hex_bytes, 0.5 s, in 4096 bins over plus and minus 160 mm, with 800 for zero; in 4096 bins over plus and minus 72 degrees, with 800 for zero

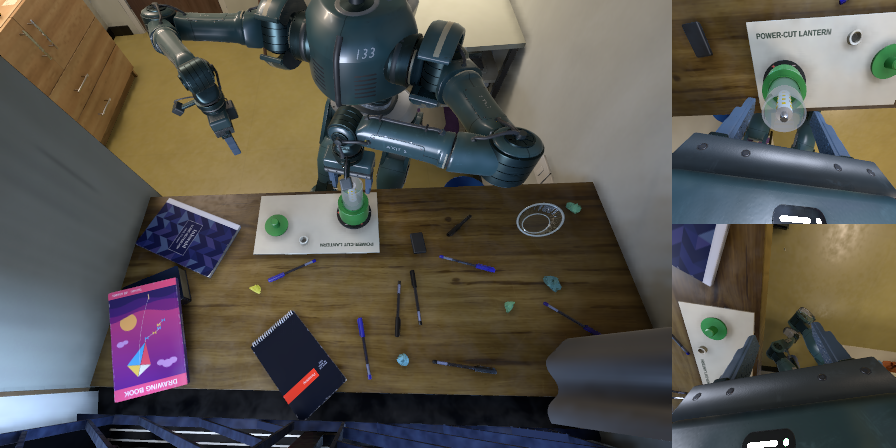R -350 652 595, 0 100 0, -37 0 93, 74. L -19 670 436, 1 100 0, -96 1 29, 77. Base. Camera 839, -8 90 44, 100 9 0

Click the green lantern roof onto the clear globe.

765213A968028018B28FA9A83FF68A7F27FF98E4C5800800800
